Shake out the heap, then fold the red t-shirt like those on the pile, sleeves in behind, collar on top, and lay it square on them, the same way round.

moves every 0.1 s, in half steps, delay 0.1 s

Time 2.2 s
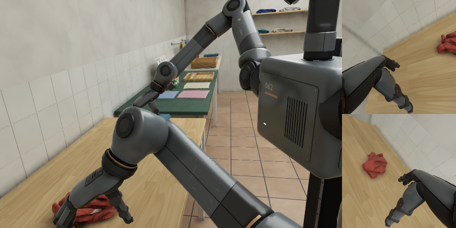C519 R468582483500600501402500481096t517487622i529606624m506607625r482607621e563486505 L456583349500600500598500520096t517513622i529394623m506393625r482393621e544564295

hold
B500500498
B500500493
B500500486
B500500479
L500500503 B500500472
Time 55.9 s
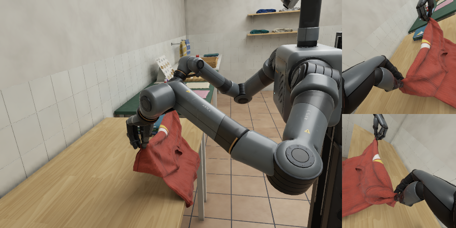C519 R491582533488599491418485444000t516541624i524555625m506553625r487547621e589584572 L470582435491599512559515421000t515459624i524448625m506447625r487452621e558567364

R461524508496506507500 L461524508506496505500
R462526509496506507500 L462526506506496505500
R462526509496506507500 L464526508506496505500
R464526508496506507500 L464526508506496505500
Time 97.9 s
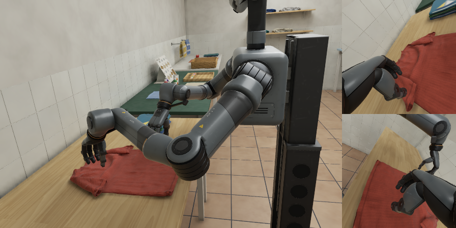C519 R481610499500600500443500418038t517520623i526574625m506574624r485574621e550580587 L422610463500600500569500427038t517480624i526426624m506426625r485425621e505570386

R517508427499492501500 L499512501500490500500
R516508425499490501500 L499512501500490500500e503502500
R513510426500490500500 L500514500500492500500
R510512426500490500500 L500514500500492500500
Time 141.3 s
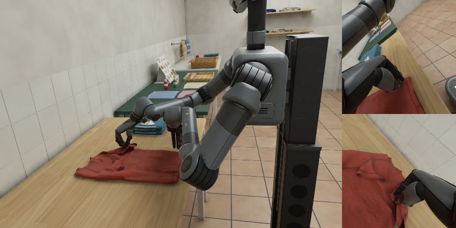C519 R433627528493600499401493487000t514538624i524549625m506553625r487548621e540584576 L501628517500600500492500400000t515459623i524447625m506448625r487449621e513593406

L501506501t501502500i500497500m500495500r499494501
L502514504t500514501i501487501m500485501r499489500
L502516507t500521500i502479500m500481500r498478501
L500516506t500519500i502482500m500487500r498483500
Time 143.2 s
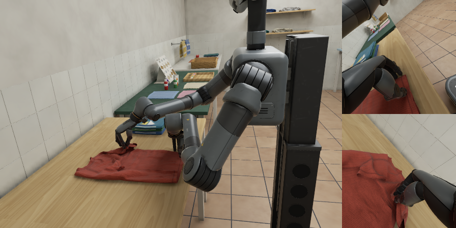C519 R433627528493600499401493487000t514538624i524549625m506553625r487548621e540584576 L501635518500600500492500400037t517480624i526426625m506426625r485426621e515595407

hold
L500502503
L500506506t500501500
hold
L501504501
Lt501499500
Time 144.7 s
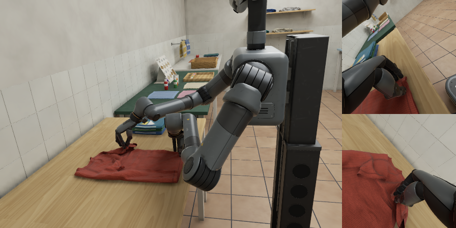C519 R434627528493600499401493487000t514538624i524549625m506553625r487548621e540584576 L501636519500600500492500400023t516476624i525438625m506435625r486433621e515595408

Lt500493499i499507499m500505500r500504500
Lt500493499i499508499m500505500r500504500
Lt500493500i499507500m500505500r500504500
Li499506499m500505500r500504500
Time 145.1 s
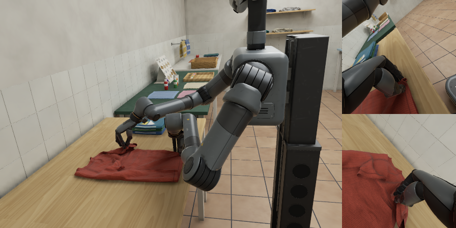C519 R434627528493600499401493487000t514538624i524549625m506553625r487548621e540584576 L502636519500600500492500400010t516470624i524446625m506441625r486438621e515595408

Lt501494500m500506500r500504500
Lt501492499m500506500r500504500
Lt501496499m500506500r500504500
Lt501494498i500502499m500501499r501506500
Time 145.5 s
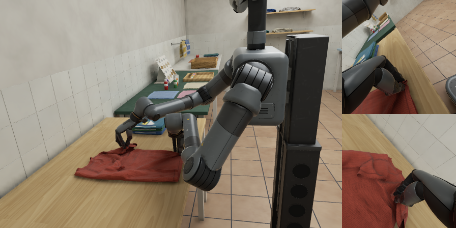C519 R434627528493600499401493487000t514538624i524549625m506553625r487548621e540584576 L502636519500600500492500400002t516468625i524451624m506447625r486442621e515595408

Lt502481494i499509496m500504497r501509500
Lt504468487i499516492m500507495
Lt506460481i498520489m500510494
Lm500509495
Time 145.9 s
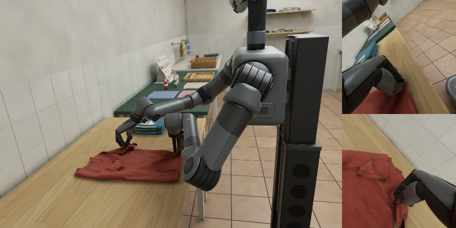C519 R434627528493600499401493487000t514538624i524549625m506553625r487548621e540584576 L502636519500600500492500400000t515467624i523453624m506450624r487451621e515595408

hold
hold
L500494497
L500484497
L500478497
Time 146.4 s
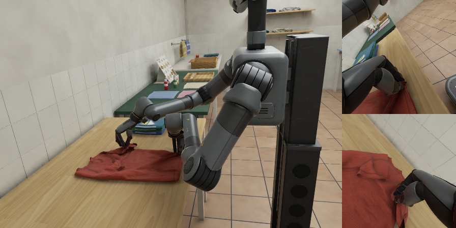C519 R434627528493600499401493487000t514538624i524549625m506553625r487548621e540584576 L502635518500600500492500400000t515465624i524451624m506449624r487452621e515595408

L501476496
L501476496
L501478496
L500486497i498521489
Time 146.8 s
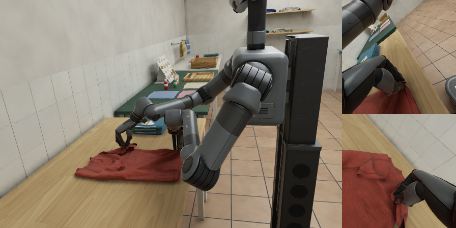C519 R433627528493600499401493487000t514538624i524549625m506553625r487548621e540584576 L502630518500600500492500400000t514465624i524452624m506449624r487453621e514594407

hold
hold
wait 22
R497494495500502500500 L500496497
R492486491500504500500 L500490494
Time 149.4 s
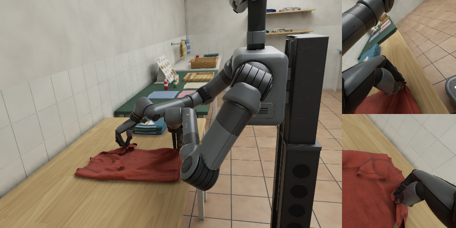C519 R433627528493600499401493487000t514538624i524549625m506553625r487548621e540584576 L502629517500600500492500400000t514465624i524451624m506449624r487453621e513593407

R489478485500506500500 L500486492500502500500
R486474482500508500500 L501486490
R485474481500508500500 L499486489
R486476480500508500500 L499486489
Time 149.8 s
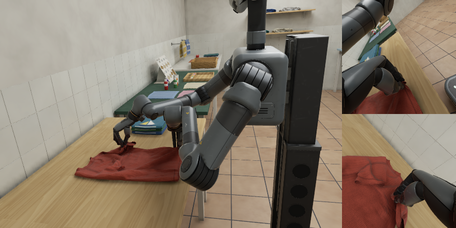C519 R431623525493600499401493491000t514538624i524549625m506553625r487548621e537583573 L502626516500600500491500400000t514465624i524451624m506449624r487453621e513592405

R487482478500508500500 L499488489
R486484480500508500500 L498492487500502500500
R486488477500508500500 L498494487
R486492477500508500500 L498494487
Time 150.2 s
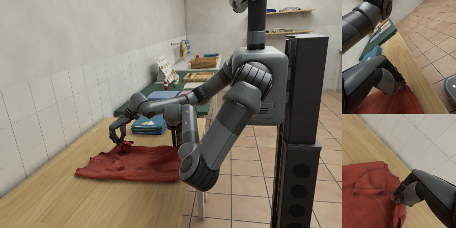C519 R428619521493600500400493497000t514538624i524549625m506553625r487548621e533582569 L501624513500600500491500400000t514465624i524451624m506449624r487453621e512591403

R486496474501510501500 L499498486
R486498474501510501500 L498500485500502500500
R486498474500510500500 L498500485
R484500473500512500500 L498500485500502500500
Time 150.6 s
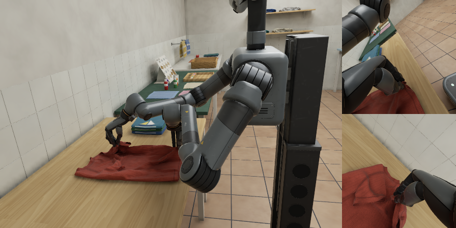C519 R425617515493600501400493504000t514538624i524549625m506553625r487548621e529582563 L501623510500600500490500400000t514465624i524451624m506449624r487453621e513590400

R486502471500512500500 L498502485499502499500e508498488
R486500471500510500500 L496502483
R486502471500510500500 L496502483500502500500
R486502471500510500500 L498502485
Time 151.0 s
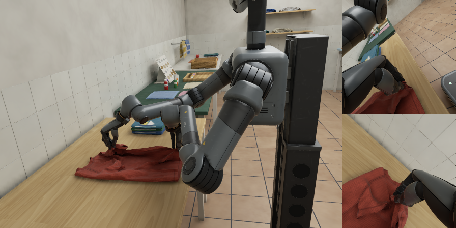C519 R421618509493600501401493513000t514538624i524549625m506553625r487548621e524581554 L500623506500600500489500401000t514465624i524451624m506449624r487453621e514589396

R487502470499512501500 L498504485500502500500
R488502471500512503500 L498504485
R489502474500510500500 L498504487500502500500
R489506474500510500500 L498506487
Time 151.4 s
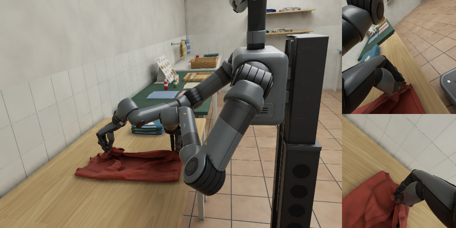C519 R418618503493600501402493521000t514538624i524549625m506553625r487548621e521580548 L499624503500600500487500401000t514465624i524451624m506449624r487453621e515588394

R489510474500510500500 L498508487
R491514474500512500500 L498510487500502500500
R490514475500512500500 L497510489
R490518475500510500500 L497512489
